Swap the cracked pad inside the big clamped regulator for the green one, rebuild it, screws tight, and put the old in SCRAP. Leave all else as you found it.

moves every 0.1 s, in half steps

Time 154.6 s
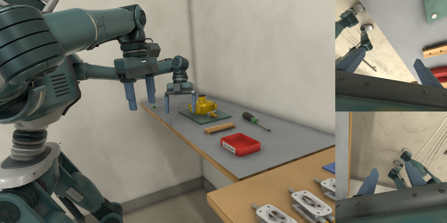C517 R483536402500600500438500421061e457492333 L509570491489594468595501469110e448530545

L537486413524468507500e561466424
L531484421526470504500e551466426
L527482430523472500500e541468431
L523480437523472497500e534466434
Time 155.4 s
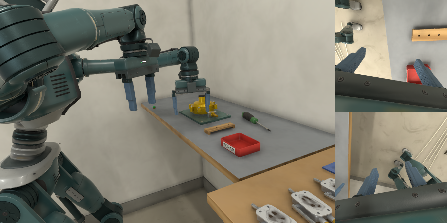C517 R483536402500600500438500421061e457492333 L519563465498600496600503508110e464516517

L507488476509488496500e506486471
L505492484505492496500e502490485
L502496492502496497500
hold
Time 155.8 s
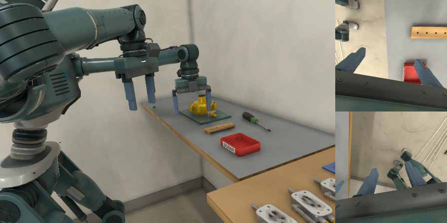C517 R483536402500600500438500421061e457492333 L520561462500600500599500514110e465514512

hold
hold
B503501500
B512502501
B524504503
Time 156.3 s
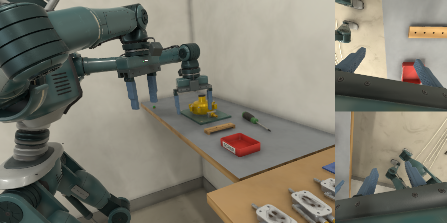C517 R486535403500600500438500421061e459492333 L523561463500600500599500513110e467514513

B536507505
B546509506
B554510506
B560511507
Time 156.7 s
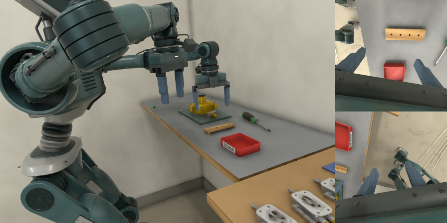C517 R507536412500600500440500420061e478492340 L543561472500600500599500515110e484514520

B564512507
B564512507
B561511507
B557510507
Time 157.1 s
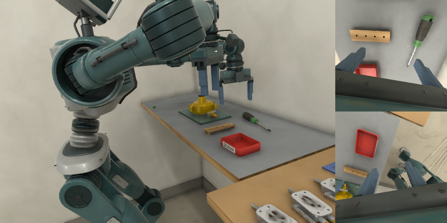C517 R535536423500600500442500419061e507492351 L569562484500600499598500517110e509514531

B551509506
B543508505
B533507504
L498498499 B522504503
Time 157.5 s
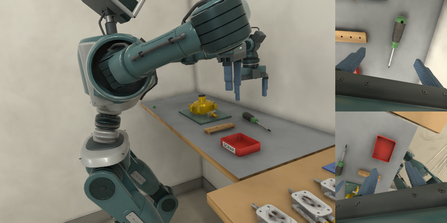C517 R552536431500600500443500418061e528492359 L585562492500600499598500519110e526514539

B510502502
hold
hold
hold
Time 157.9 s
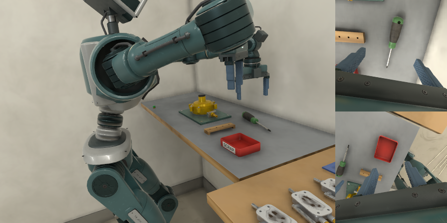C517 R553536431500600500443500418061e530492360 L586561493500600499598500519110e528514540

hold
hold
hold
L500514500500500500460
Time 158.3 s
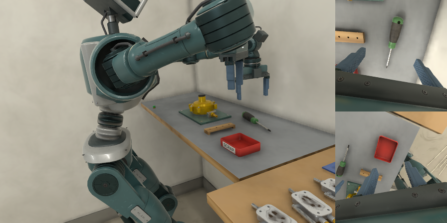C517 R553536431500600500443500418061e530492360 L586562493500600499598500519110e528514540

L501534498500500500460
L503558499500500500460
L506574499500498500460
L506576499
